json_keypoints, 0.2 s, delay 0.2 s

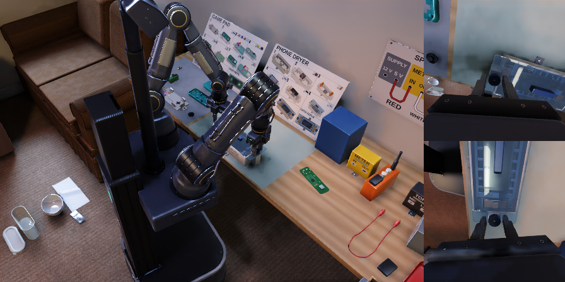R 392 -103 858, 0 0 -100, 94 34 0, 36. L 343 134 857, 0 0 -100, 40 -92 0, 35. Base. Camera -296 -962 2010, 34 62 -71, 88 -48 0
{"right": {"points": [391.7, -102.7, 977.6, 365.7, -112.4, 857.6, 418.0, -93.5, 857.6]}, "left": {"points": [343.5, 133.8, 977.4, 354.3, 109.0, 857.3, 332.5, 159.6, 857.5]}, "base": [0.0, 0.0, 0.000]}

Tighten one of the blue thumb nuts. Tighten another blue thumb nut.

{"right": {"points": [391.4, -103.2, 977.0, 386.6, -112.0, 857.0, 396.3, -94.6, 857.0]}, "left": {"points": [342.9, 133.5, 977.6, 352.3, 129.1, 857.7, 334.1, 137.7, 857.6]}}
